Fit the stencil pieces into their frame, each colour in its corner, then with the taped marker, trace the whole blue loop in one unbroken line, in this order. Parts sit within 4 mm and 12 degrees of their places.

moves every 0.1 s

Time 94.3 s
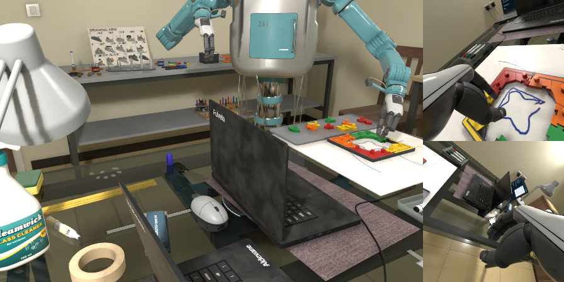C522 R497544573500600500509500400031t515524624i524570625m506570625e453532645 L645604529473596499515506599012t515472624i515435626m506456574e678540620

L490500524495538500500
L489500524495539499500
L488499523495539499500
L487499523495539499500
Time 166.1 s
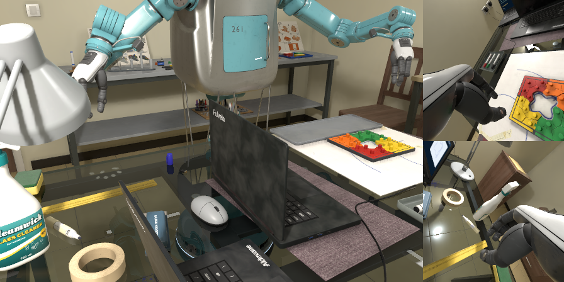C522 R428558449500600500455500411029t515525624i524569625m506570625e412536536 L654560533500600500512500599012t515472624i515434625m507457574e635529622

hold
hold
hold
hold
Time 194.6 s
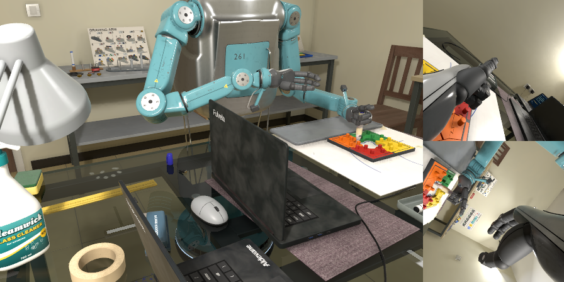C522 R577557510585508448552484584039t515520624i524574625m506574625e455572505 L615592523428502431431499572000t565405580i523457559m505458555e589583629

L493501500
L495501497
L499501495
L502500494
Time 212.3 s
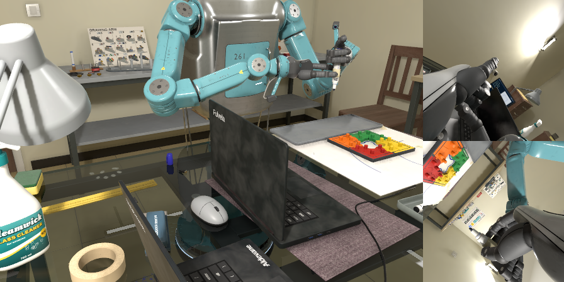C522 R587546495585500447553500585016t515531625i524561626m506562626e465560488 L572533490408501461461498592000t565405580i523457559m505458555e605576590

Rt500503499i500498499m500496498
Rt500508497i499496498m500493497
Rt501513495i499494497m500491497
Rt501515495i499493497
hold
Ri499494498
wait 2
L501500500i500499499m500499499
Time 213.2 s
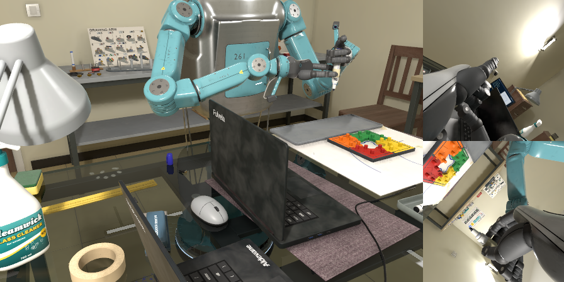C522 R587546495585500447553500585014t515532624i524561625m507561625e465560488 L572533490408501461461498592000t565405580i523457559m505458555e605576590

Li499497516m500498519
L502500501i500484530m500483541
L502500501i500478534m500472544
Li501481522m500473529
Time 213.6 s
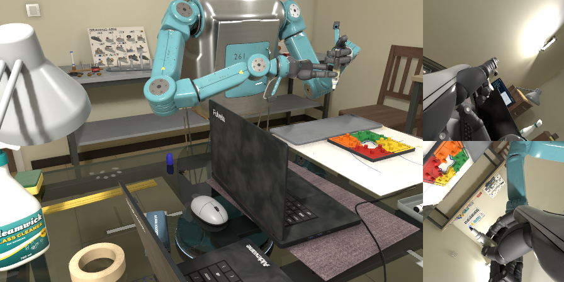C522 R587546495585500447553500585013t516532624i524561625m507560625e465560488 L573533490408501461461498592000t565405580i522450582m505452585e606576590

L501500500i500489510
Li500493504m500494503
hold
hold
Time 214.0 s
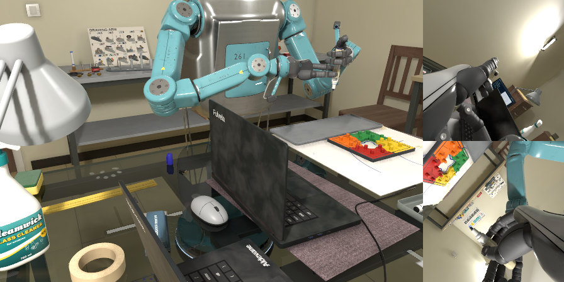C522 R587546495585500447553500585013t516532624i524561625m507560625e465560488 L573533490408501461461498592000t564405580i522433599m505430604e606576590

Li500499500
hold
hold
L508500497
L519500494
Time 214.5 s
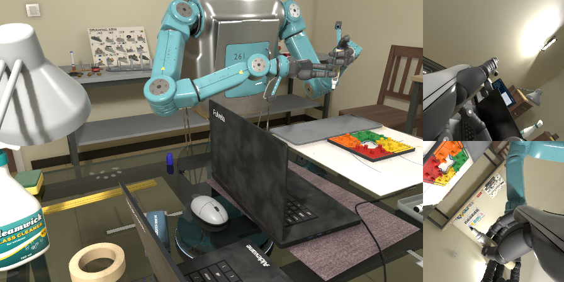C522 R587546495585500447553500585013t516532624i524561625m507560625e465560488 L576533489408501461461498592000t564405580i522432599m505430604e606576590

L535500493
L547500496
L557500506
L561500516
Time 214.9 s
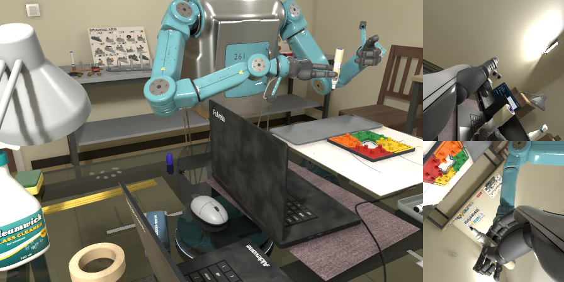C522 R587546495585500447553500585013t516532624i524561625m507560625e465560488 L596533490408501461461498592000t564405580i522432599m505430604e614571591

L562500522
L561500524
L561500524
L561500524
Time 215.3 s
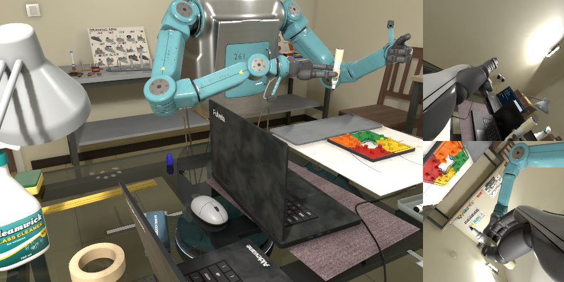C522 R587546495585500447553500585013t516532624i524561625m507560625e465560488 L622533500408501461461498592000t564405580i522432599m505430604e623566597

L559500523
L554500520
L540500515
L526500510
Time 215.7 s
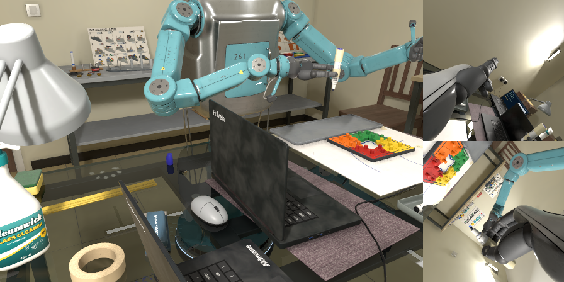C522 R587546495585500447553500585013t516532624i524561625m507560625e465560488 L641533507408501461461499592000t564405580i522432599m505430604e630559598

L512500505
hold
hold
hold
R498495495500502499500
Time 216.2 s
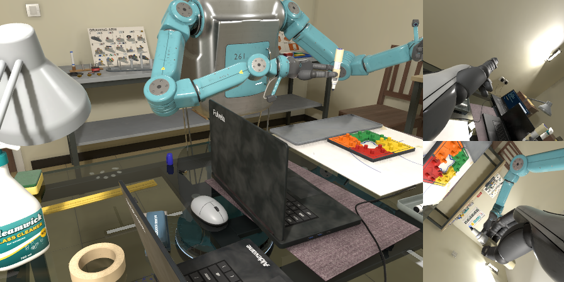C522 R587546495585500447553500585013t516532624i524561625m507560625e465560488 L644533509408501461461498592000t564405580i522432599m505430604e631558598

R496489488500505498500t502514496
R492481478500509496500
R487474469500513493500
R482468462501516491500
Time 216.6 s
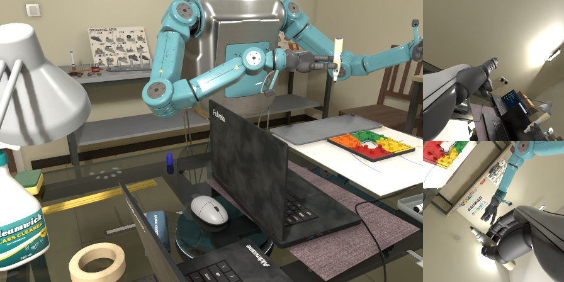C522 R582537484576494435565495576013t516532624i524561625m507560625e464562491 L644533509408501461461498592000t564405580i522432599m505430604e631558598

R478465458501517490500e500515515
R474465457501518490500
R471467456501519490500
R469469457502519489500
